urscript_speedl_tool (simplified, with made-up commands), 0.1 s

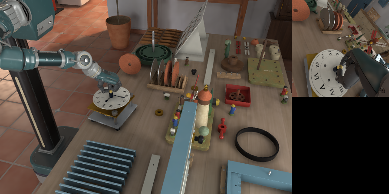R -168 686 906, 0 100 0, 95 0 31, 3, tips 17 34 106, 18 58 107, 7 45 63, -10 42 56, -22 42 51. Base. Camera 1622, -1 62 79, 100 2 0

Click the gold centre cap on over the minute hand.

speedl(in_tool([0.004, -0.008, 0.014, 0.00, 0.00, 0.00]), a=5)
rq_move(254)
set_thumb([0.000, 0.000, 0.000])
set_index([0.000, 0.000, 0.000])
set_middle([0.000, 0.000, 0.000])
set_ring([0.000, 0.000, 0.000])
set_little([0.000, 0.000, 0.000])
set_base([0.000, 0.000, 0.00])
